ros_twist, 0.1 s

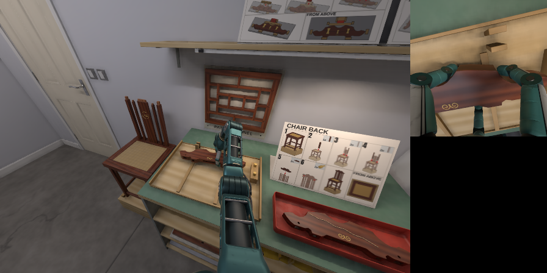R 377 560 46, 5 -4 -100, 11 -99 5, 86, tips 0 -54 152, 41 24 152, -46 27 152. Base. Head 67 36. Camera 65 82 607, 32 74 -59, 92 -39 0

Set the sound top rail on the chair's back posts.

twist: {linear: {x: -0.067, y: 0.019, z: 0.104}, angular: {x: 0.31, y: -0.05, z: 0.22}}
gripper: {position: 0.072}
thumb: {thumb_x: 0.000, thumb_y: 0.000, thumb_z: 0.000}
index: {index_x: 0.000, index_y: 0.000, index_z: 0.000}
middle: {middle_x: 0.000, middle_y: 0.000, middle_z: 0.000}
cmd_vel: {linear: {x: 0.000, y: 0.000}, angular: {z: 0.00}}
head: {pan: 0.00, tilt: 0.00}
